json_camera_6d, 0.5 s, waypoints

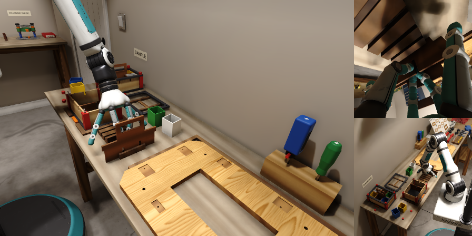R -182 52 707, 28 96 10, 58 -9 -81, 7, tips 0 -11 146, 102 -33 138, 6 9 146, -7 9 146, -102 -33 138. Base. Camera 484, 7 -86 -51
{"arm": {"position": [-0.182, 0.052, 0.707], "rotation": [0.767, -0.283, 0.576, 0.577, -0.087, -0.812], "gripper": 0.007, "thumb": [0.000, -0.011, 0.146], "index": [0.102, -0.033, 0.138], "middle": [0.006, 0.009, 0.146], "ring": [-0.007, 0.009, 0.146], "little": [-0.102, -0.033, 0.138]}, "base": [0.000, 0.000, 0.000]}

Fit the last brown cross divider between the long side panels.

{"arm": {"position": [-0.185, 0.034, 0.701], "rotation": [0.767, -0.283, 0.576, 0.605, 0.017, -0.796], "gripper": 0.000, "thumb": [0.000, -0.005, 0.142], "index": [0.100, -0.033, 0.140], "middle": [0.002, 0.003, 0.142], "ring": [-0.002, 0.003, 0.142], "little": [-0.094, -0.031, 0.143]}, "base": [0.000, 0.000, 0.000]}
